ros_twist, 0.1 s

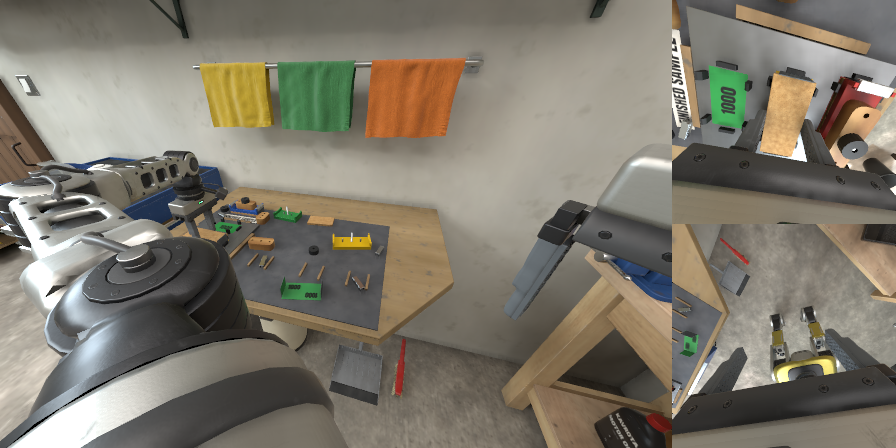R 278 29 281, 0 0 -100, 0 -100 0, 110. L 73 750 50, -3 3 -100, -75 -66 0, 49. Base. Head 56 32. Camera 90 74 429, 47 70 -54, 83 -56 0

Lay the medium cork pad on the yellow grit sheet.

right_twist: {linear: {x: 0.000, y: 0.000, z: 0.000}, angular: {x: 0.00, y: 0.00, z: 0.00}}
right_gripper: {position: 0.110}
left_twist: {linear: {x: -0.003, y: 0.002, z: -0.046}, angular: {x: -0.10, y: -0.07, z: 0.01}}
left_gripper: {position: 0.043}
cmd_vel: {linear: {x: 0.000, y: 0.000}, angular: {z: 0.00}}
head: {pan: 0.00, tilt: 0.00}
